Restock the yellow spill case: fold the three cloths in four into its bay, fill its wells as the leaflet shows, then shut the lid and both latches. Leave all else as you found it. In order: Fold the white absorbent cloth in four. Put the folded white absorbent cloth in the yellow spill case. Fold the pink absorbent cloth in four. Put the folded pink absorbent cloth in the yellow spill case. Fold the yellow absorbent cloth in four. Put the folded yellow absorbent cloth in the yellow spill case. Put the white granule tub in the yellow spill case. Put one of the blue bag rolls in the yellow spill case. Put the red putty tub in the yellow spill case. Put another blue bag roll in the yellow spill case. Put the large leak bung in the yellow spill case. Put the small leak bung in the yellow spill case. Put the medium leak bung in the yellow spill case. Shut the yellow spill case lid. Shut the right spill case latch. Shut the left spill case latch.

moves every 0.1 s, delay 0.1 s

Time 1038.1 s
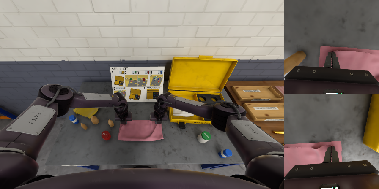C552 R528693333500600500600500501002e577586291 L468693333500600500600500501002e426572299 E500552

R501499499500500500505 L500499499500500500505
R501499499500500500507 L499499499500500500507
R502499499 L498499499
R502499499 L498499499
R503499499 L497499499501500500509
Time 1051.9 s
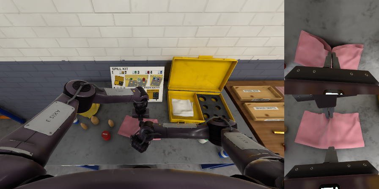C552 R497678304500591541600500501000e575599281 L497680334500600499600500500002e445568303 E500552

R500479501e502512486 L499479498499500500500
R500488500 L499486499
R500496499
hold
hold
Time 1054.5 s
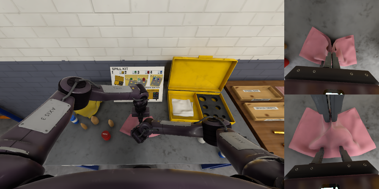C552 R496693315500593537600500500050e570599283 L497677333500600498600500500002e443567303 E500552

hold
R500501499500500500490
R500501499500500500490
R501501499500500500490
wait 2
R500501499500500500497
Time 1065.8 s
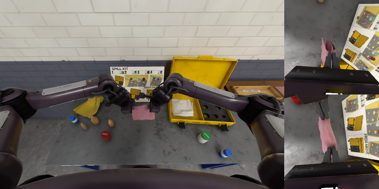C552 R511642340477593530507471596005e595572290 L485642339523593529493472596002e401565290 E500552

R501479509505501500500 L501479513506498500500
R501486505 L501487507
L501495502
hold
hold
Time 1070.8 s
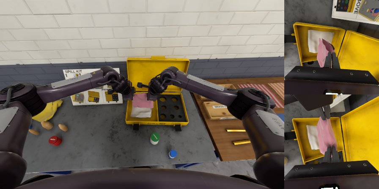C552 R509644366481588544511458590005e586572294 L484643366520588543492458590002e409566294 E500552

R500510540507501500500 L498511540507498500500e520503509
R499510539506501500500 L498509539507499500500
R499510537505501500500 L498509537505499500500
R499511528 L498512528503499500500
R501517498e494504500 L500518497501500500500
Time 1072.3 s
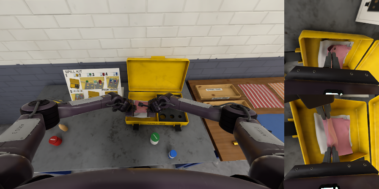C552 R510682350481591536509465593004e584587288 L484682351521591535494465594002e413582289 E500552

R501516491499500500500e494504500 L500516490
R500508495 L500508495
R500501499 L500502498
hold
hold
hold
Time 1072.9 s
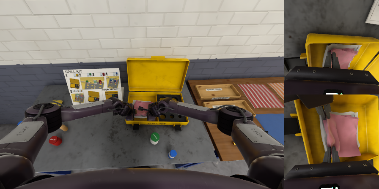C552 R510686348480592535509466594005e583588288 L484686349521592534494466594002e414584289 E500552

hold
R501500499 L500499500
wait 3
R501499499500500500522 L499499499500500500523
R502499499 L498499499
R502499497 L499498497
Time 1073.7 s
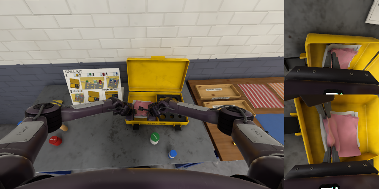C552 R511686348480592535509466594005e583588288 L484686349522592534494466594002e414584289 E500552

R501498495 L499497495
R500496492 L500496492
R500494490 L500495490
R501494491 L500494490e497496502
R501493493 L500493493
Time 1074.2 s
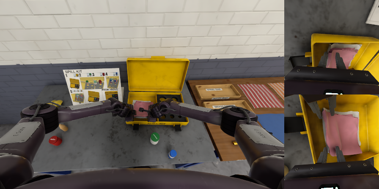C552 R512684345481592535509466594027e586587287 L484684345521592534494466594025e411582288 E500552

R501489495 L500490495
R502486497 L499486497
R502482498 L498482498
R501478498 L498479498
R502476497 L498476497
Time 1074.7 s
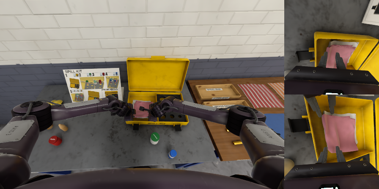C552 R512676343480592535509466594027e590584286 L483676344521592534494466594025e407579288 E500552

R503476497 L498475497
R504476496500500499500e505489503 L496476496500500501500
R505476495499500498500e505488504 L495476496500500502503
R508476494500500498500e506489502 L492476495500500503500
R510476492500500498503 L491476492
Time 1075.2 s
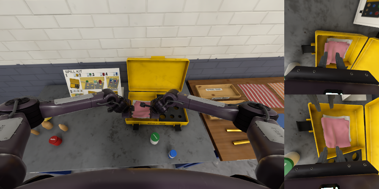C552 R515663341482592535508466594027e595579287 L480663342519592534495466594025e402573287 E500552

R512474491500500498500 L489474491500500502500
R514474489500500497500 L487474489500500503500
R515473489500500497500 L487473490500500503500
R514474489499500498500 L487475490
R509484493 L491484493500500501500
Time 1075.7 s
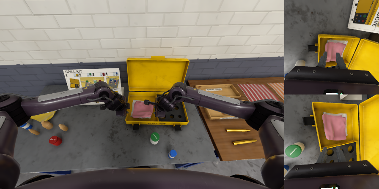C552 R522649336486593535507466594030e601573285 L474649337516593534496466594028e395567285 E500552

R503495497500500499500
hold
hold
hold
hold
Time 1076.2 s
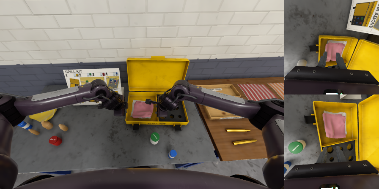C552 R523648336487593535506466594030e602572285 L473648337515593534496466594028e395566284 E500552

hold
hold
hold
B500505500
B499513501
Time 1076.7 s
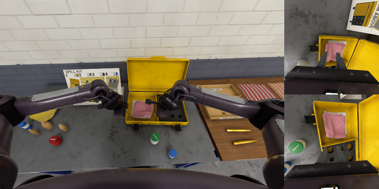C552 R523648336487593535506466594030e601572285 L472648337515593534496466594028e394566284 E500552

B499523501
B499532502
B498540503
B497547504
L499499499500500500500 B497552504
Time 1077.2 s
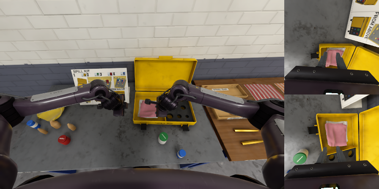C552 R522648336487593535506466594030e600573285 L472648337515593534496466594028e394566284 E500552

B497556504
L501499499 B497558504
B497559504
R499499499 B497559504
B497557504
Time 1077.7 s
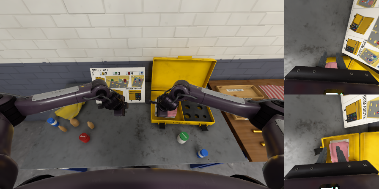C552 R523648336487593535506466594030e602572285 L473648337515593534496466594028e395566285 E500552

B497554504
B498549504
B498543503
B498535502
B499526502
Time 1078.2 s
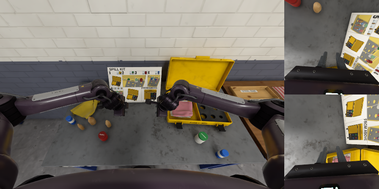C552 R524648336487593535506466594030e603572285 L474648337515593534496466594028e397566285 E500552

B499518501
B500509500
hold
hold
hold
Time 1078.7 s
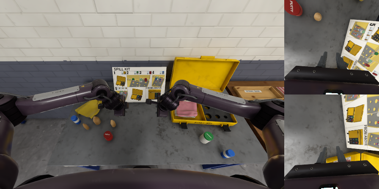C552 R523648336487593535506466594030e602572285 L473648337515593534496466594028e395566285 E500552

hold
hold
L480501504499501500500
L462502510498502501500
L456502512498503501500
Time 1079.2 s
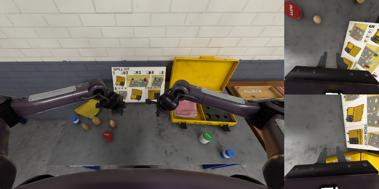C552 R523648336487593535506466594030e601572285 L465648339514593532498467595028e391565281 E500552

L457502512498503501500
L457503512497502501500
L458503512497502501500
L458502513498503501500
L457502512498503501500e495492496
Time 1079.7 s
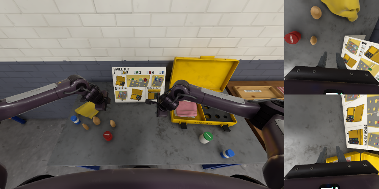C552 R523648336487593535506466594030e602572285 L441650346515595527504472596028e384562274 E500552

L457502511498502501500
L457503511498502502500
L458503511498503502500
L458502512497502501500
L458502512497502501500
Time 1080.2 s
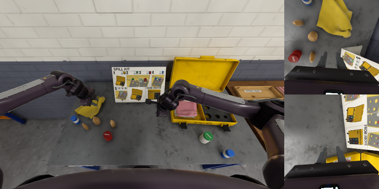C552 R523648336487593535506466594030e602572285 L417652354514597522509477597028e383559273 E500552

L458502512498503502500
L458502512498503502500
L458502511498502501500
L459503511498502501500
L462502511498502502500
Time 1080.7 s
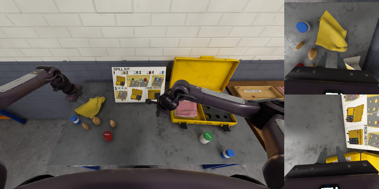C552 R523648336487593535506466594030e602572285 L393654361513598517514482597028e388559279 E500552

L477500506
hold
hold
L501498497
L501499498500500500500
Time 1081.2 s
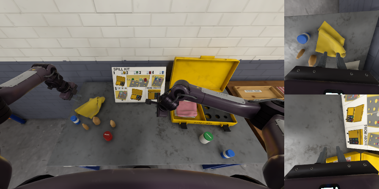C552 R523648336487593535506466594030e602572285 L387654362512598515515483597028e391559282 E500552

hold
L498498499500503502500
L491495498499508504500
L487493497499512505500
L487492497499513506500
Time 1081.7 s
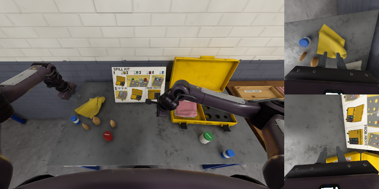C552 R523648336487593535506466594030e602572285 L383653362509599513527485595028e393558284 E500552

L487493497499513506500
L486493497499512506500
L487493497499512506500
L487493498499513506500
L486493497499513506500
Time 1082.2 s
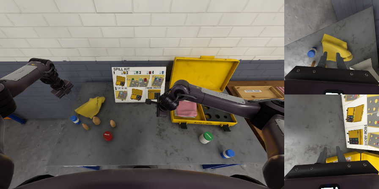C552 R523648336487593535506466594030e602572285 L375650362501600510551491586028e396556287 E500552

L487493497499513506500
L487493497499513506500
L487493497499512506500
L490494497499509505500
hold
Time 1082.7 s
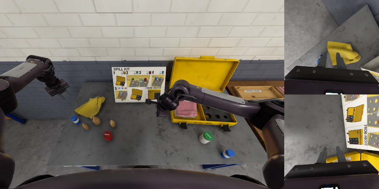C552 R523648336487593535506466594030e602572285 L367647362492599508569499572028e397554289 E500552

L501498497500501501500
L502498497
hold
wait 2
L503499496
L504499495
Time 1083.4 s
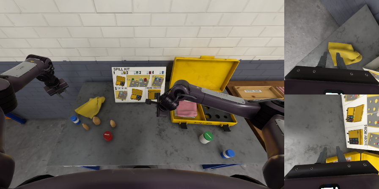C552 R523648336487593535506466594030e602572285 L366647362492599508570500572028e397554289 E500552

L503498496
hold
hold
hold
R501502499 L502502497
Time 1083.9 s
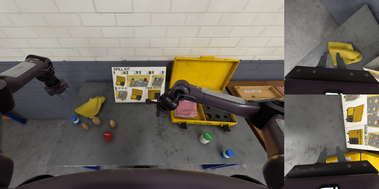C552 R523648336487593535506466594030e602572285 L367647362492599508570500572028e396553288 E500552

R501508499e498509501 L502507497e504507504
R501514499e499516501 L502513497e504514503
R501519499e499520501 L502518497e505522504
R501523499e498522500 L501523498e507526505
R501524499e498522501 L502523498e507525505
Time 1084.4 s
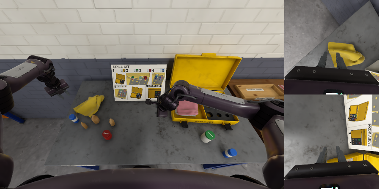C552 R523649336487593535506466594030e602573285 L367648362492599508570500572028e396553289 E500552

R501522499e498521501 L502521498e506524504
R501520499e499521501 L502519498e505523504
R501520498e499522501 L501518497e504524503
R501521498e499522501 L501519497e505525503
R501520499e498522501 L501521497e505525504
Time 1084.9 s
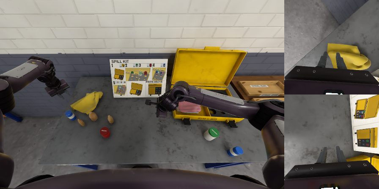C552 R523649336487593535506466594030e602573285 L367648362492599508570500572028e396553289 E500552

R501521499e498522501 L502521498e505525504
R501521499e498522501 L502520498e505525504
R501521499e498522501 L502520497e505524503
R501520499e498521501 L502519497e505523503
R501518499e499520501 L501517498e505522503
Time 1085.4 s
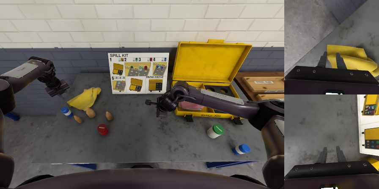C552 R523649336487593535506466594030e602573285 L367649362492599508570500572028e397554289 E500552

R501517499e499520501 L501516498e504521503
R501514499e499519502 L502514498e503520502
R501509499e499512502 L502508497e503514502
hold
hold
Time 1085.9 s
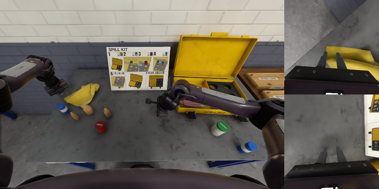C552 R523647336487593535506466594030e602572285 L367647361492599508570500572028e396552288 E500552

hold
hold
hold
L500503500
L500507502
L501508501
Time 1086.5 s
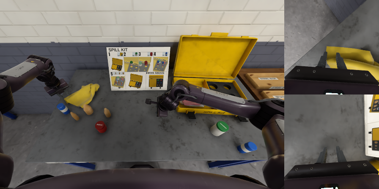C552 R523648336487593535506466594030e602572285 L367648362492599508570500572028e399554290 E500552

L501507501
L501506500
L501505499
L501505497
L502505497
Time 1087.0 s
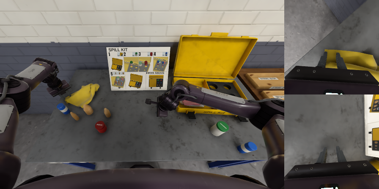C552 R523648336487593535506466594030e602572285 L366652364492599508570500572028e404559293 E500552

L502503497
L502502497
L502502496500501501497
L502502496500501501490
L502502497500500500497
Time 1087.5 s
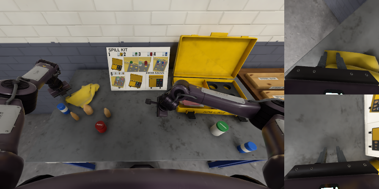C552 R523648336487593535506466594030e602572285 L366654364491599508570500571028e404560294 E500552

hold
hold
L502502496
L502502496500500500497
hold
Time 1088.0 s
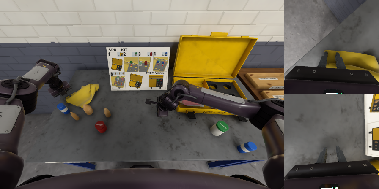C552 R523648336487593535506466594030e602572285 L366654364491599508570500571025e405560294 E500552

R500499499
hold
hold
L502502496500500500497
hold
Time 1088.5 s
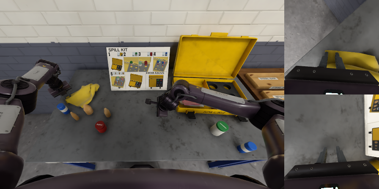C552 R523648336487593535506466594030e602572285 L366654364491599509570500571020e405560294 E500552

hold
L502502496500500500496
L503502497
hold
hold
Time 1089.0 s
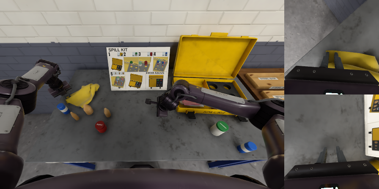C552 R523648336487593535506466594030e602572285 L366654365491599509570500571016e405560294 E500552

hold
L503502497500500500495
hold
hold
hold
L503502497500500500497
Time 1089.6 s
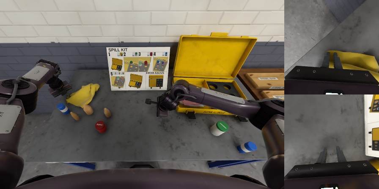C552 R523648336487593535506466594030e602572285 L366654365491599509570500572012e405560294 E500552

hold
hold
hold
L502502497500500499497
hold
L503502496500500500505
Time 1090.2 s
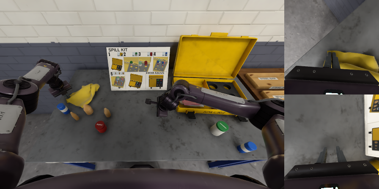C552 R523648336487593535506466594030e602572285 L367654365492599508570500572002e407561295 E500552

hold
L502502497
hold
L502502496500501500495
hold
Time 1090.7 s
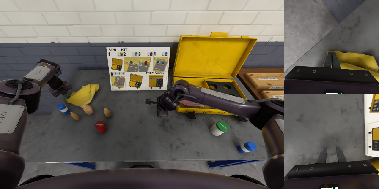C552 R523648336487593535506466594030e602572285 L367654365492599508570500572003e406561295 E500552

L502502496500500500500
hold
hold
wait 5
L502502497500500500510
L502502497500500500509
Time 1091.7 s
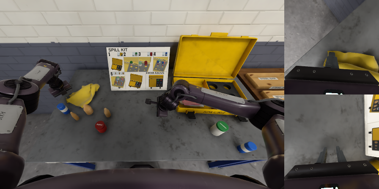C552 R523648336487593535506466594030e602572285 L367654365492599509570500571000e407561295 E500552

hold
hold
L502502496
L502502496500500500497
hold
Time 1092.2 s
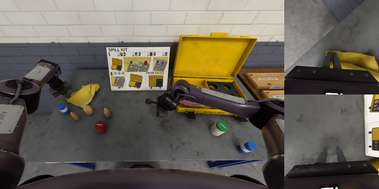C552 R523648336487593535506466594030e602572285 L367654365492599509570500571001e406561295 E500552

L502502496500500500508
hold
hold
hold
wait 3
L502502496500500500508
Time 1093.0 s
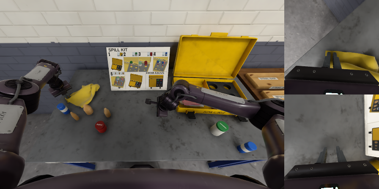C552 R523648336487593535506466594030e602572285 L367654365492599509570500571007e406561295 E500552

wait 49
L502502496500500500507
hold
hold
hold
hold
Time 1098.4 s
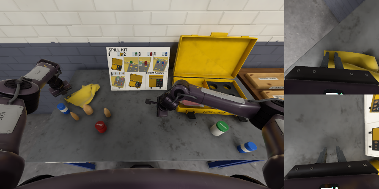C552 R523648336487593535506466594030e602572285 L367654365491599509570500571022e406561295 E500552

L501502495
L501502495500500500508
hold
hold
hold
L501502495500500500508
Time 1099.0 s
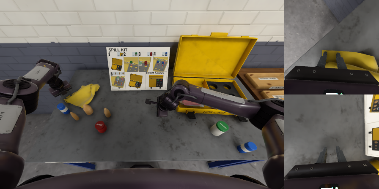C552 R523648336487593535506466594030e602572285 L367654365491599509570500571030e406561294 E500552

hold
hold
L501502496
hold
hold
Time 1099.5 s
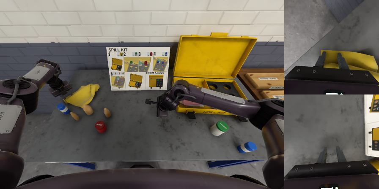C552 R523648336487593535506466594030e602572285 L367654365492599509570500571037e406561295 E500552

L501503496
L501503496499500501500
L501504496
L501504496500500500500
hold
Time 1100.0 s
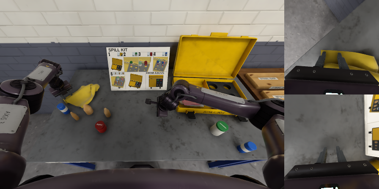C552 R523648336487593535506466594030e601572286 L367654365491599508570500571037e407562296 E500552

hold
hold
L501504496499500501496
hold
L502504496
hold
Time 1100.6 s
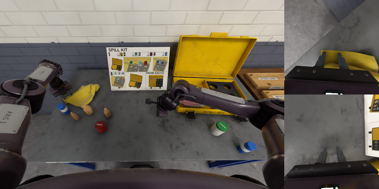C552 R523648336487593535506466594030e601572286 L367654365491599508570501571034e408562296 E500552

hold
hold
L501504496499500500496
L502504496
L502504496500500501496
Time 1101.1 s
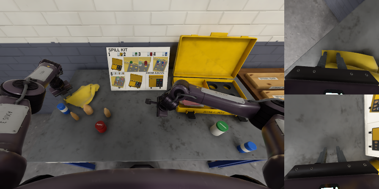C552 R523648336487593535506466594030e601572286 L367654366491599507570501572029e410563296 E500552

L502504496
L502504496500500500496
L503504497
hold
L503504497
